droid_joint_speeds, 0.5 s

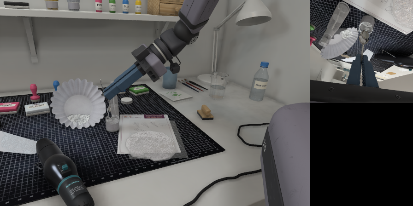R joints 55 56 82 62 61 -142, 521 -285 130, 64 43 -63, -66 73 -16, 6. Torso joints 810. Camera 209 214 356, 30 -87 -40, -93 -35 5

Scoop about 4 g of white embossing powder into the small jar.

[0.07, 0.06, -0.01, 0.14, 0.08, 0.03, 1.00, 0.000]
